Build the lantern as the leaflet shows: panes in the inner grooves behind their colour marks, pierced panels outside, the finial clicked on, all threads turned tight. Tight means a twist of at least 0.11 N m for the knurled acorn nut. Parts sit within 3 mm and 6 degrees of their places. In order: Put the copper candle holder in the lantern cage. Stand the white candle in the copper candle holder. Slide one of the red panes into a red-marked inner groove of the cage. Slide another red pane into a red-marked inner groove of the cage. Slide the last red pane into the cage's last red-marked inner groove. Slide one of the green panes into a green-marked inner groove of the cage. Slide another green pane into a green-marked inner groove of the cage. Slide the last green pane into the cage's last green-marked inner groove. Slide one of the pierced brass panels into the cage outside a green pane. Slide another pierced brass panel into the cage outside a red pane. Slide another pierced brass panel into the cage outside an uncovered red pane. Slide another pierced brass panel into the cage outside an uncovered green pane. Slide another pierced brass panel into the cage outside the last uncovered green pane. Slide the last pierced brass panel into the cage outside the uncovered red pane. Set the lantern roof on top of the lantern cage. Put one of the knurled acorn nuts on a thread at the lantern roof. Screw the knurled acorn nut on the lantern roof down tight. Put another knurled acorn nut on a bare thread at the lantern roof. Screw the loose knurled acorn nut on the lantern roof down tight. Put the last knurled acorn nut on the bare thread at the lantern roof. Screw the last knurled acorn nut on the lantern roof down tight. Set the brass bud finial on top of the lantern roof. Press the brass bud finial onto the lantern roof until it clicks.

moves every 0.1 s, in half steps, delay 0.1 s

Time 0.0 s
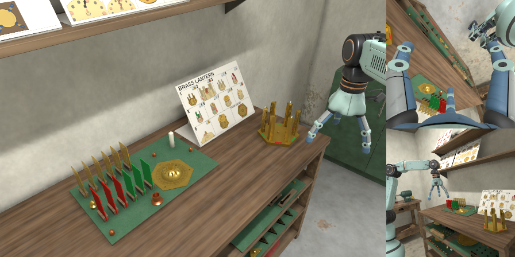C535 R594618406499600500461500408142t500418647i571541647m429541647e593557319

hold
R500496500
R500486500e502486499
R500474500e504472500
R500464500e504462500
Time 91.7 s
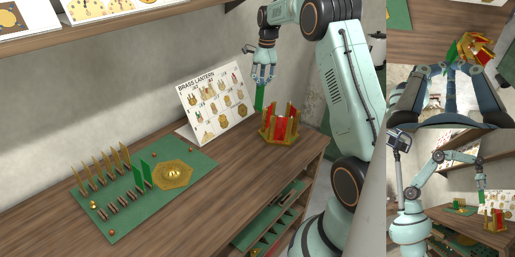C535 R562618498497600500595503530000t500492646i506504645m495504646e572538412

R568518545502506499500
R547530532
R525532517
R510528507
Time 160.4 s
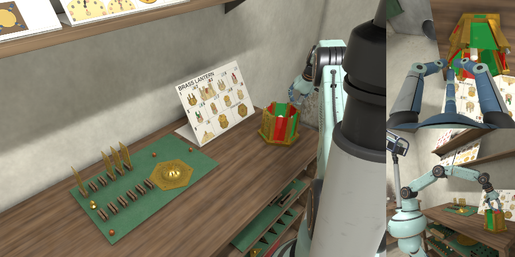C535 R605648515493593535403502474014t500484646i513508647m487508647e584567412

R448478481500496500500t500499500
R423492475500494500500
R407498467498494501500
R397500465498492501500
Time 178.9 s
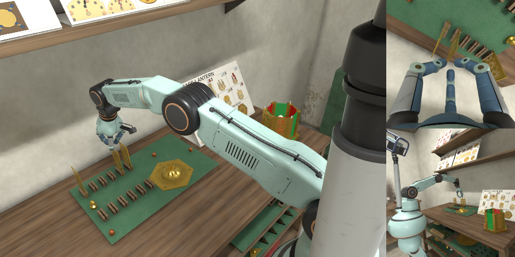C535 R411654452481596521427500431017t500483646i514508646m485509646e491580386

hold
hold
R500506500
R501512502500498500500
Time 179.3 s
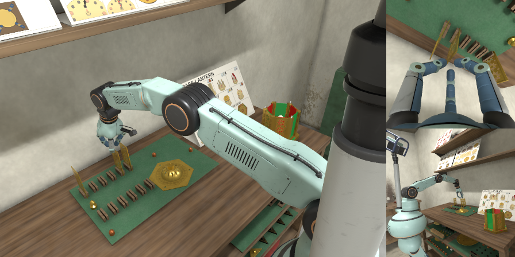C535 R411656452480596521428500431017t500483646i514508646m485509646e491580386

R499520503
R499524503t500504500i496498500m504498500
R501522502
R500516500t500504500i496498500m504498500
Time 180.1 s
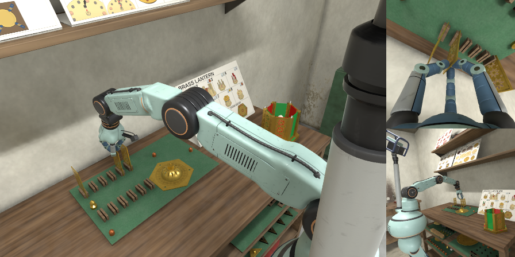C535 R411662452480596521428500430006t500489646i509506647m491505647e490583386

Rt500501499m502499499
Rt500509495i490494493m511493493
Rt500517491i481489485m520488486
R500498500t500522487i476485478m525485479
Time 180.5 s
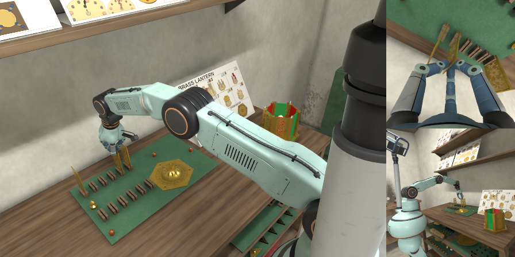C535 R411662452480596521428500431001t500489646i506504647m493504646e491583386

R500486500t500520488i477486480m524486480
R500474500
R500470500
R500472500
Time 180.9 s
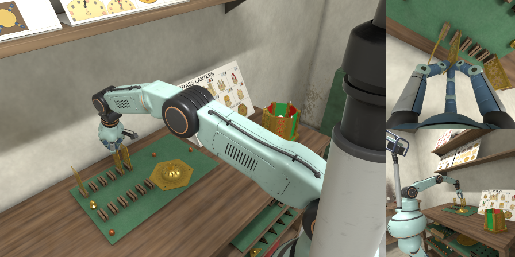C535 R411659452480596521428500431000t500491646i505503645m494504645e491581386

R500482500
hold
hold
R509494492498502501500
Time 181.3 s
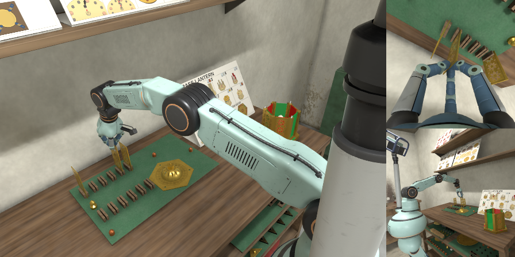C535 R411655452480596521428500430000t500491646i505503645m494504645e491580386

R521486482498506501500
R538472468497512499500
R555462456497516499500
R570454452497520497500
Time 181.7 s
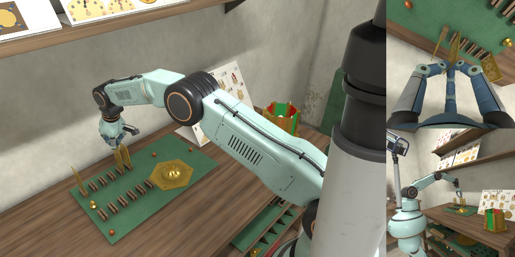C535 R415652448481596521425499434000t500491646i505503645m494504645e494569383

R581452451495522498500
R591454464495524498500
R599460481494526496500
R602468499494528496500
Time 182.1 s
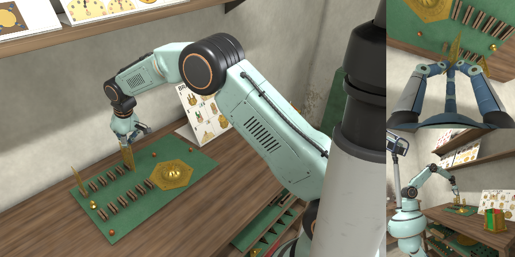C535 R435641439485596522414498449000t500491646i505503645m494504645e509543374

R602474514496526495500
R602480529496524495500
R602486538497524497500
R601490541497524497500
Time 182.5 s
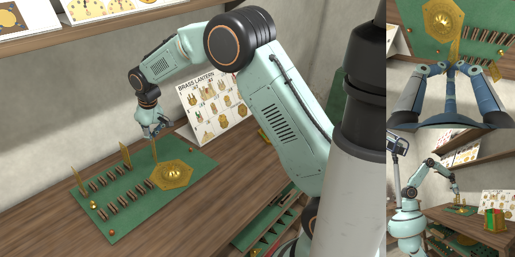C535 R455636441490597521406498465000t500491646i505503645m494504645e517536373

R600488539498522496500
R600486539498522496500
R601486541499524498500
R601488541499524498500
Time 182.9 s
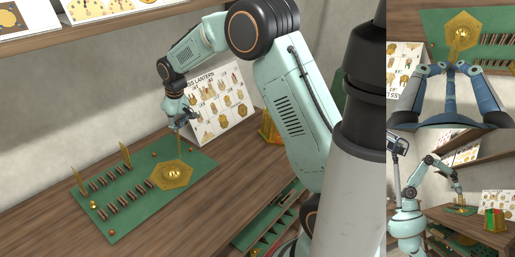C535 R480633451495598521401499484000t500491646i505503645m494504645e529531375

R598488540500522496500
R598488540500522496500
R598488540501524497500
R600488539501524497500
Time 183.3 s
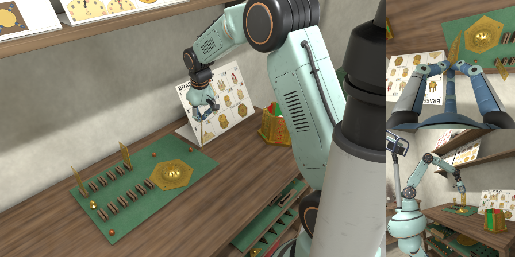C535 R500631459500598521400500499000t500491646i505503645m494504645e535529377

R600488539501522497500
R598488540501522497500
R598488540501522497500
R598488540501524497500
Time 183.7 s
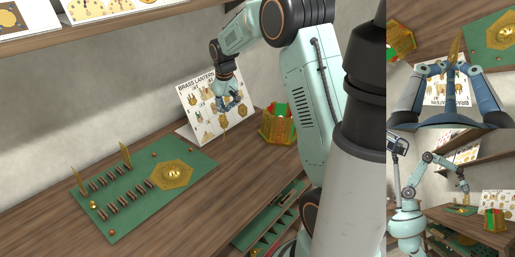C535 R522628468504598521401501516000t500491646i505503645m494504645e542529380

R601488541501524497500
R600488539503522497500
R600488539503522497500
R598488540503524497500
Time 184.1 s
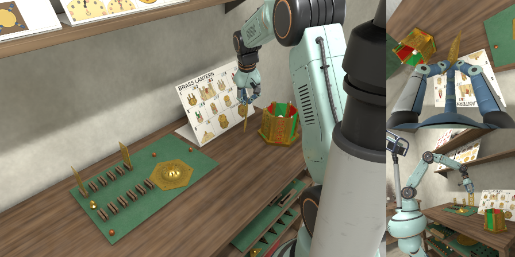C535 R544626477509597521406502533000t500491646i505503645m494504645e549531384

R599488542503524497500
R598488540503522497500
R600488539505522498500
R600488539505522498500
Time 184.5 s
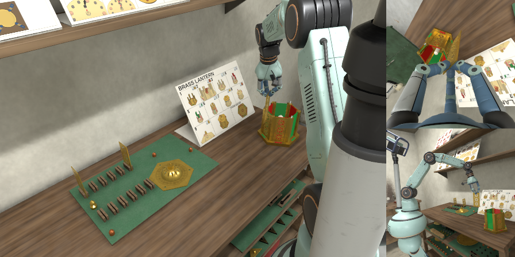C535 R566623486514597520413503549000t500491646i505503645m494504645e557535390

R600488539505522498500
R596488539505522498500
R591492538505522496500
R574508529503516497500
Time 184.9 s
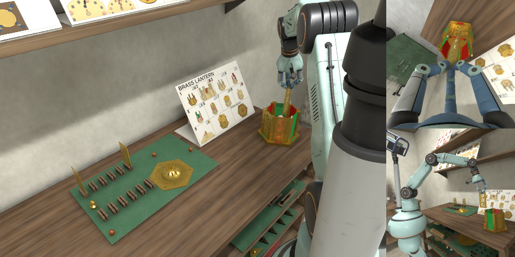C535 R588620494519596521422501563000t500491646i505503645m494504645e565541397

R553524520504512498500
R527530512
R511528504
R501516502
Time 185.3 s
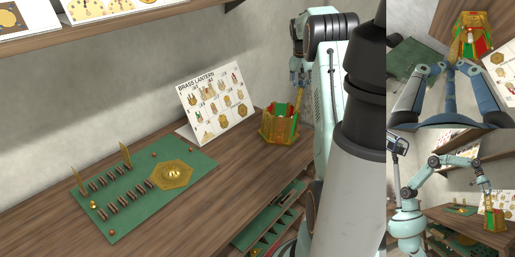C535 R601624499522595520429501570000t500491646i505503645m494504645e571547402

R500504500
hold
hold
hold
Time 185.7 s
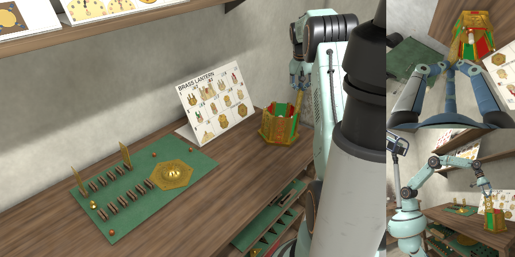C535 R601626499522595521429501570000t500491646i505503645m494504645e571548403

R500504500
R501508502
R501510502
R501508502
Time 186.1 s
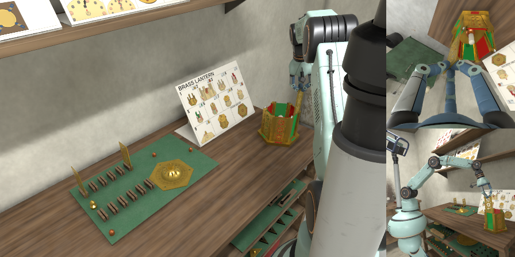C535 R601628499522595521429501570000t500491646i505503645m494504645e571548403

R500508500
R500510500
hold
hold
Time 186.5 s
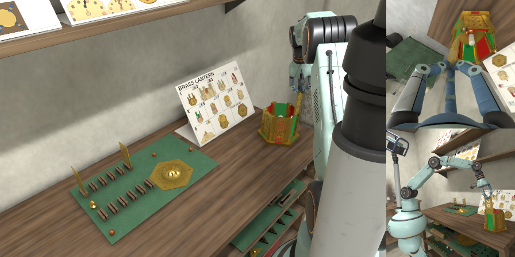C535 R601630500522595521429501570000t500491646i505503645m494504645e571549403

hold
R499510498
R500524500
R498542501
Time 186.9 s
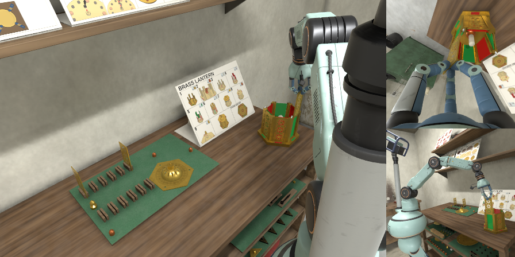C535 R601631499522595521429501570000t500491646i505504645m494504645e571549403

R498556501
R500560500
R501560502500502500500
R498562501
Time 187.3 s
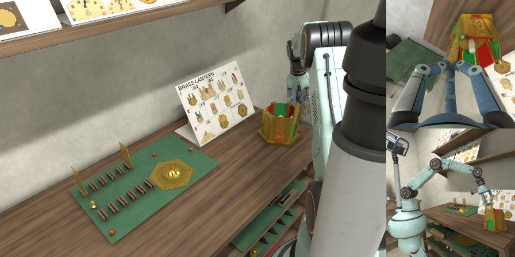C535 R601643500522595521429501570000t500491646i505503645m494504645e571553406

R498558501
R500546500
R500530500
R498514501
